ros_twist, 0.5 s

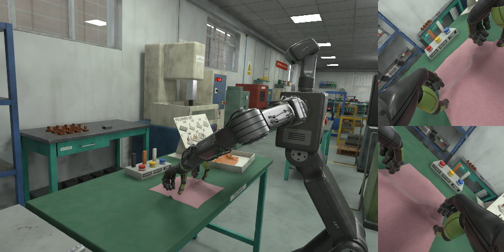R 434 190 33, 7 0 -100, 99 7 7, 32, tips 15 23 124, 21 70 125, 4 70 125, -12 71 122, -28 73 109. L 437 384 34, 9 0 -100, -96 26 -8, 32, tips 15 -23 124, 21 -70 125, 4 -70 125, -13 -70 122, -27 -72 109. Base. Camera -117 1206 472, 52 -84 -16, -85 -53 5

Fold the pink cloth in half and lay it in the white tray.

right_twist: {linear: {x: 0.000, y: -0.001, z: -0.030}, angular: {x: 0.00, y: 0.00, z: 0.00}}
right_gripper: {position: 0.032}
right_thumb: {thumb_x: 0.000, thumb_y: 0.000, thumb_z: 0.000}
right_index: {index_x: 0.000, index_y: 0.000, index_z: 0.000}
right_middle: {middle_x: 0.000, middle_y: 0.000, middle_z: 0.000}
right_ring: {ring_x: 0.000, ring_y: 0.000, ring_z: 0.000}
right_little: {little_x: 0.000, little_y: 0.000, little_z: 0.000}
left_twist: {linear: {x: 0.002, y: -0.001, z: -0.029}, angular: {x: 0.00, y: 0.00, z: 0.00}}
left_gripper: {position: 0.032}
left_thumb: {thumb_x: 0.000, thumb_y: 0.000, thumb_z: 0.000}
left_index: {index_x: 0.000, index_y: 0.000, index_z: 0.000}
left_middle: {middle_x: 0.000, middle_y: 0.000, middle_z: 0.000}
left_ring: {ring_x: 0.000, ring_y: 0.000, ring_z: 0.000}
left_little: {little_x: 0.000, little_y: 0.000, little_z: 0.000}
cmd_vel: {linear: {x: 0.000, y: 0.000}, angular: {z: 0.000}}
